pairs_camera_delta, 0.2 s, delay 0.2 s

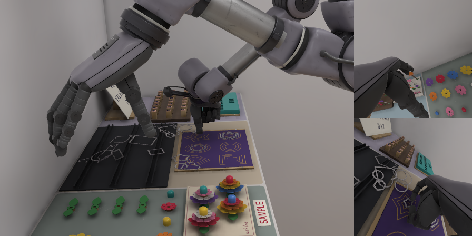R 72 41 1481, 7 95 31, 25 -32 92, 5, tips 15 32 108, 22 59 110, 5 44 64, -12 42 57, -28 39 52. L -94 23 678, 7 95 30, 97 -13 19, 96, tips 15 12 123, 26 -105 124, 5 -106 125, -16 -106 122, -40 -102 103. Base. Camera 500, -7 -95 -30

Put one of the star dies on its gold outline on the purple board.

R: position x=+1 y=+8 z=+3 rotation rx=+1.8 ry=-1.4 rz=+4.1 grip=-5 thumb thumb_x=+0 thumb_y=+3 thumb_z=-2 index index_x=+0 index_y=-4 index_z=-2 middle middle_x=+0 middle_y=+0 middle_z=+0 ring ring_x=+0 ring_y=+0 ring_z=+0 little little_x=+0 little_y=-1 little_z=+1
